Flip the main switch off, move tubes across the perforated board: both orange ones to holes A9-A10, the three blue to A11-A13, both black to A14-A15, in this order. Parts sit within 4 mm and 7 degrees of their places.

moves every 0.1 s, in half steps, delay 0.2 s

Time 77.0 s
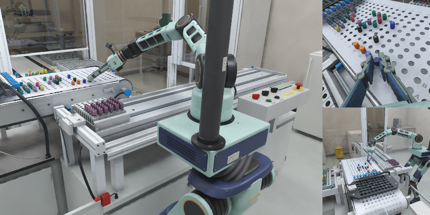C522 R411595588417555494493500600014e530527534

R500500500
hold
R500490500
R500474500
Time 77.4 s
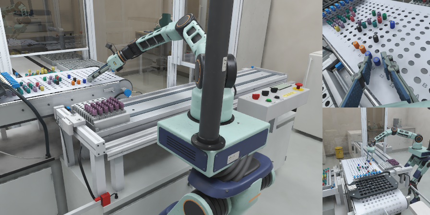C522 R411595588417555494493500600027e530527534

R493458502500504500500
R477448508499514498500
R458458515499524498500
R444478521499532498500
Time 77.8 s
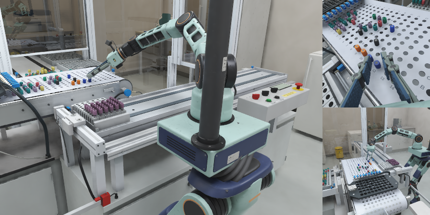C522 R410589588417556496495500600027e529521532

R438500527499536496500
R435504529499538496500
R438504527501540496500
R440502526501540496500
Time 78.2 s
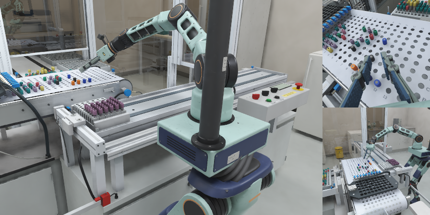C522 R398586593420558515519501598027e515516527

R438502525501540498500
R438502527499538498500
R447502524499532496500
R462498516501524496500
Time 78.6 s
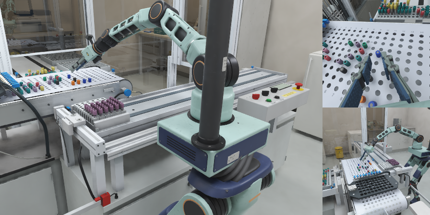C522 R387587598427560533542501591027e500514520

R477498508502516499500
hold
hold
hold
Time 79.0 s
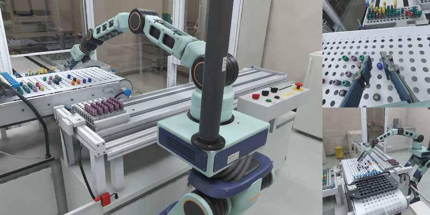C522 R378587601436562545558500581027e484520510

hold
R500512500
R500524500
R499534502
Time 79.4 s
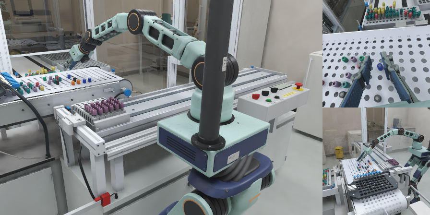C522 R378587601436562546558500581027e484520510

R501536502
R501528502
R502520501
R500508500
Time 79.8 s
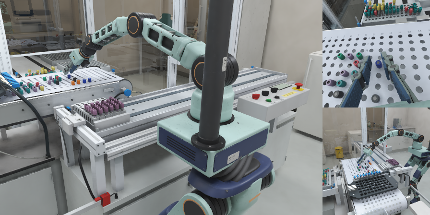C522 R378594602436562546558500581027e483524511

R500504500
hold
hold
R500500500500500500484
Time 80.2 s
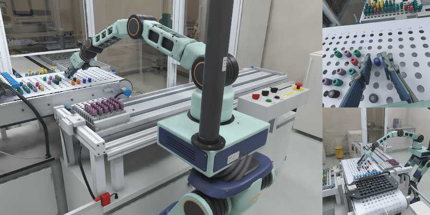C522 R378596602436562546558500581027e483524512

hold
hold
hold
hold
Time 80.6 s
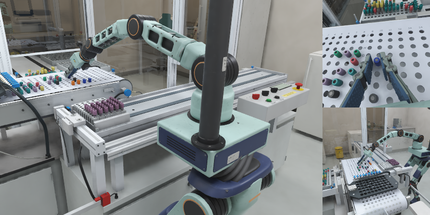C522 R378596602436562546558500581016e483524512

hold
R500496500
R500484500
R500466500
R500442500
R502424501
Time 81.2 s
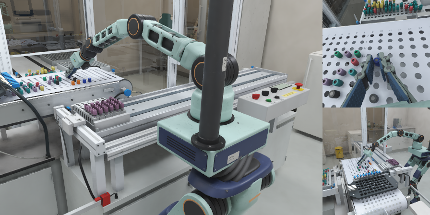C522 R378594602436562546558500581015e484523511

R504418499
R509422497500496500500
R527438493500484500500
R547460489500472500500
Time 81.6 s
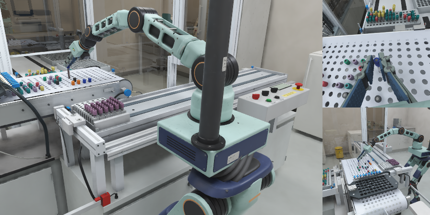C522 R379578602436562546558500581015e486514509

R558482486498464499500
R561494485498462499500
R561500485498462499500
R561502485500462500500
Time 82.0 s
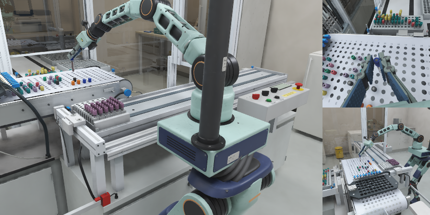C522 R387570600430562535544499590015e498508514

R563502484500460500500
R563502484498460501500
R565504486498462501500
R563506485498464499500
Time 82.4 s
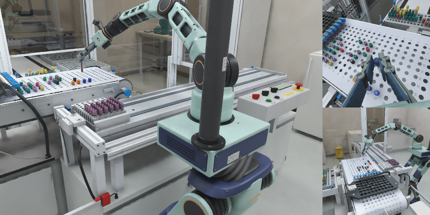C522 R402570596422562511514499599015e516510524

R555520485498466499500
R541534489500474500500
R525540495500484500500
R511530499
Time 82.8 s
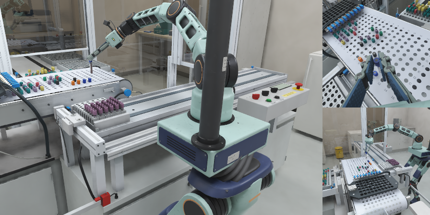C522 R414572593422562491489500599015e521516529

hold
R500504500
R500500500
hold
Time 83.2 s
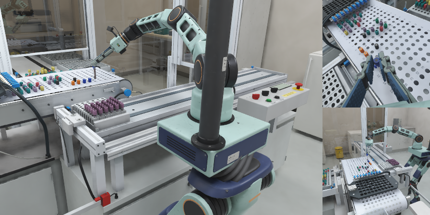C522 R416577592422561488484500599015e522519530

R500502500
R500506500
R501514502499500502500
R501524502
R501534502
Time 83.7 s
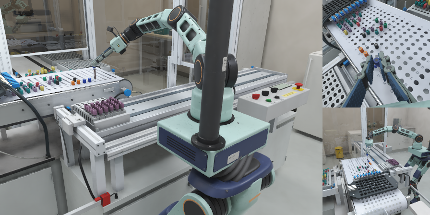C522 R417578592422562488484500599015e522519530

R501546498
R500552500
R500550500
R500544500
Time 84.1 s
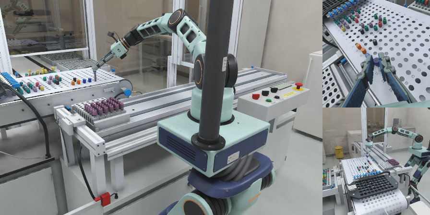C522 R417586592422561487484500599015e522524532

R500532500
R500520500
R500506500
hold
